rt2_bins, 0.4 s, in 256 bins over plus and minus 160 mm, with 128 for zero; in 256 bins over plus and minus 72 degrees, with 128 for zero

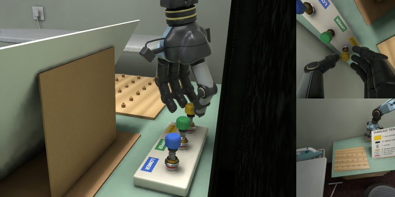R 800 37 856, 15 13 -98, -69 72 -1, 34, tips 0 -30 176, 30 27 178, 0 27 178, -30 27 178. Camera 843 -566 1077, -21 92 -34, 97 23 2

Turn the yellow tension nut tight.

0 129 127 128 128 128 137 198 128 128 128 128 128 128 128 128 128 128 128 128
